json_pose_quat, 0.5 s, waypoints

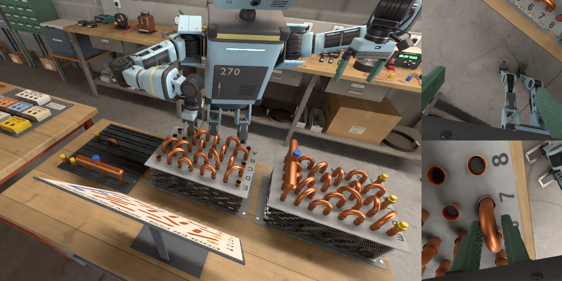R 376 -225 170, -1 1 -100, -93 37 1, 24. L 409 332 439, 0 0 -100, 0 -100 0, 110. Base. Camera 1027 -200 705, -74 6 -67, 4 100 5
{"right": {"position": [0.376, -0.225, 0.170], "rotation": [0.004, 0.563, -0.826, -0.006], "gripper": 0.024}, "left": {"position": [0.409, 0.332, 0.439], "rotation": [0.001, -1.000, 0.000, 0.002], "gripper": 0.110}, "base": [0.000, 0.000, 0.000]}

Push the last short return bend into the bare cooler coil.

{"right": {"position": [0.376, -0.227, 0.196], "rotation": [0.000, 0.564, -0.826, 0.000]}, "left": {"position": [0.409, 0.331, 0.439], "rotation": [0.000, -1.000, -0.001, -0.001]}}
